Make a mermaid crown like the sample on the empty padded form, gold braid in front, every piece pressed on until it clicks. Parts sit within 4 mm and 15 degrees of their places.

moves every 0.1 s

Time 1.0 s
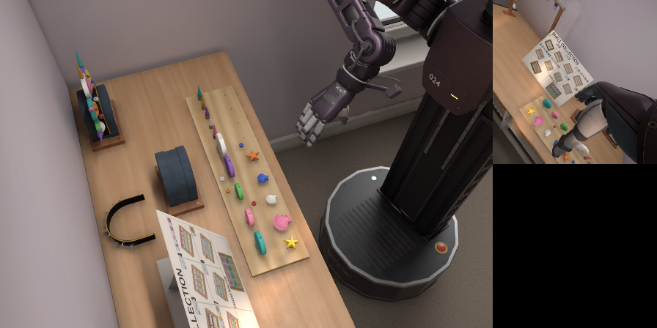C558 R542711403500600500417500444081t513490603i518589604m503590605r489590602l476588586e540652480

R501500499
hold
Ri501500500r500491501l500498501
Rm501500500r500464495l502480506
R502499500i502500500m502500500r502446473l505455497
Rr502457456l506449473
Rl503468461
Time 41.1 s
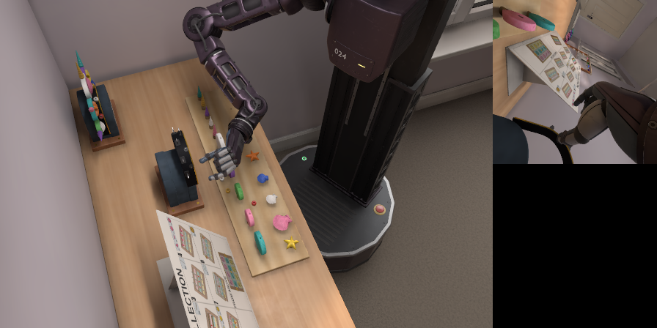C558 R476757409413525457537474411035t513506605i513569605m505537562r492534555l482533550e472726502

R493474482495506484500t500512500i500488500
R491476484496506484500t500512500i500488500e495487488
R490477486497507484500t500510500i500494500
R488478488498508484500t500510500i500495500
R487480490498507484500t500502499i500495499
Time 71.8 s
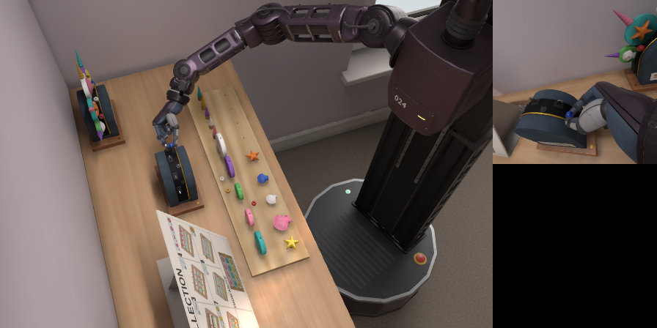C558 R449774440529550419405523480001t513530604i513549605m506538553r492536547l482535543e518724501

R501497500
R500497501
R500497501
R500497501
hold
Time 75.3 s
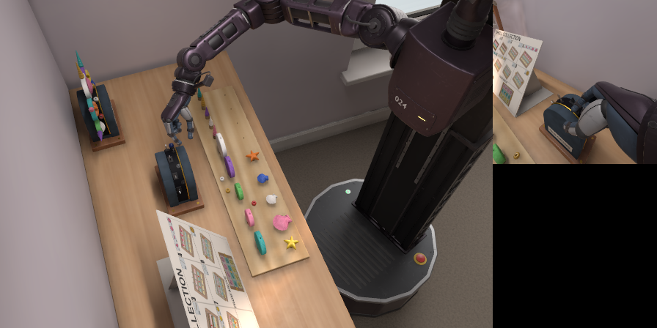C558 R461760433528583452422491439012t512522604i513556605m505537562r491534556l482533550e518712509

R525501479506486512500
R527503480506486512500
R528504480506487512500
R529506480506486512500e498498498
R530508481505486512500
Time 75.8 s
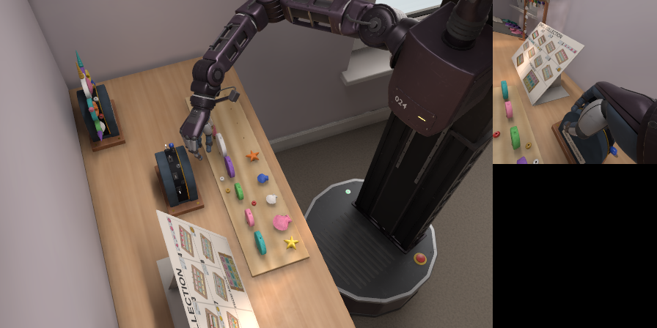C558 R474762424518593468443483420012t512522604i513556605m505537562r491534556l482533550e518711509

R531511481505486512500
R531513482505486512500
R531514483505486512500
R531516484505486512500
R531519485505486513500
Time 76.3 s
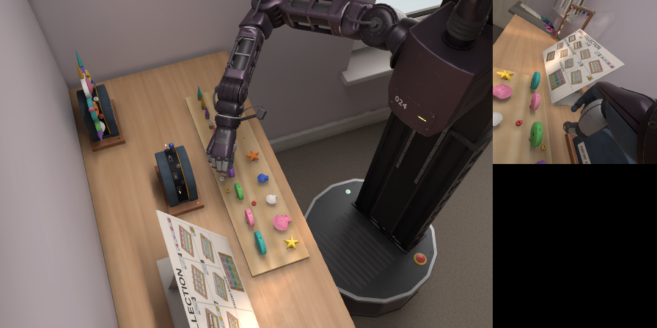C558 R490769415503598480470481407012t512522604i513556605m505537562r491534556l482533550e517715506

R530520486505486513500
R529522487505486512500
R527524488504486512500
R522522491503487511500
R516519495503489510500
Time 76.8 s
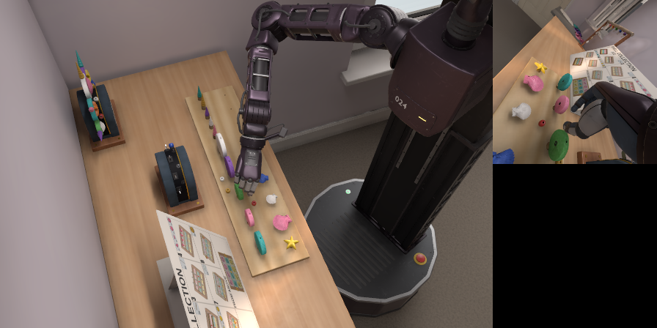C558 R503781409485598486498485401012t512522604i513556605m505537562r491534556l482533550e518724501

R510514497502492507500
R506509498501495504500
R502505499501498502500
R501503500
hold
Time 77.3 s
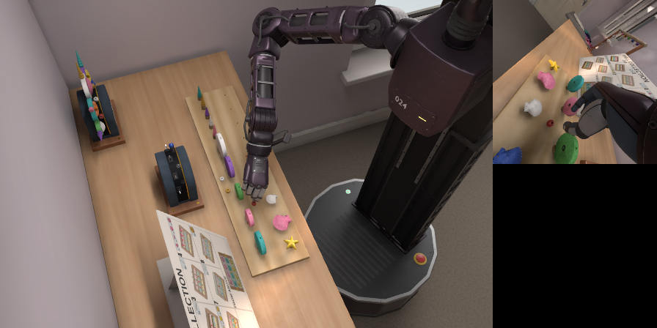C558 R506786408478597486507488401012t512522604i513556605m505537562r491534556l482533550e518726500

hold
hold
R500509500
R499518501
R500522500
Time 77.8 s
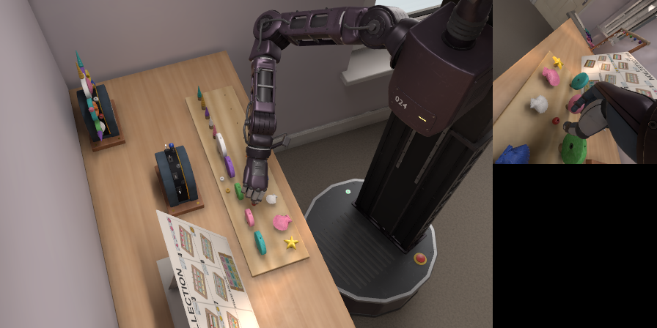C558 R505790408479597487507488401012t512522604i513556605m505537562r491534556l482533550e519728499

R500521500
R501518500
R501514499
R501509499
R501504499
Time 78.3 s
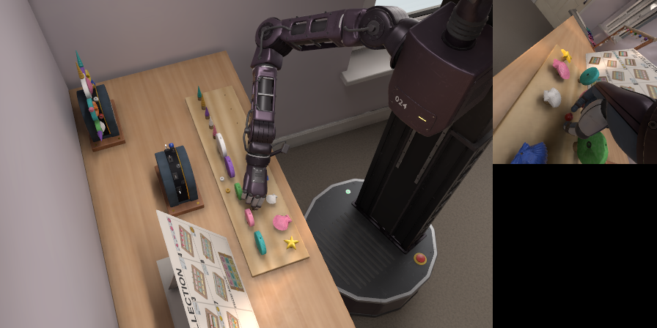C558 R505799408478597486507488401012t512522604i513556605m505537562r491534556l482533550e520732497

R501502500
hold
hold
Rt502500501
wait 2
Rt501505500i500496500
hold
Rt501505500i500496500
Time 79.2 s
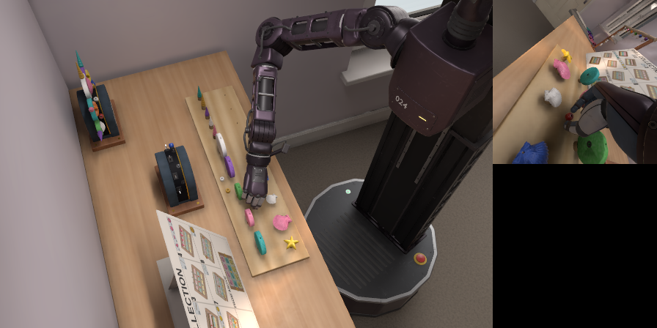C558 R505799409478597487507488401008t512525605i513553605m505537562r491534556l482533550e520732497

Rt501505500i500496500
Rt501505500i500496500
Rt501506500i500495500
Rt502504499i501497499
Rt502508497i501492497m500500498r500500498l500500498
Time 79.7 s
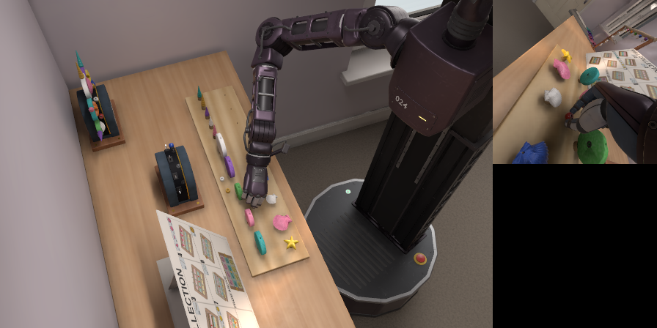C558 R505799409478597487507488401003t511528605i513551606m505537562r491534556l482533550e520732497

Rt502509496i501491496m500500497l501500498
R500500499t502511497i501491497r500500497
R501497499m500500497l501501498
R501493499t502509498i501493498r500500498l501500498
R501488500t501505499i501495499m500500497r500500498l500500498
